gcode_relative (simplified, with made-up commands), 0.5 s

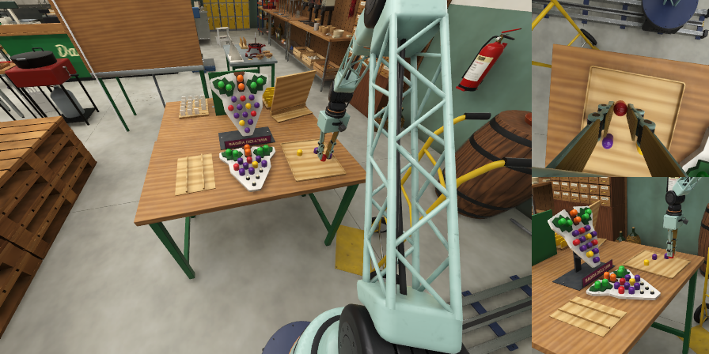R 833 -323 910, 1 0 -100, 0 100 0, 32. Camera 60 191 1591, 69 -17 -70, -23 -97 0

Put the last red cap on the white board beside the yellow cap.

G91 G1 X5.9 Y105.0 Z20.1 A0.0 B0.0 C0.0 S0.0
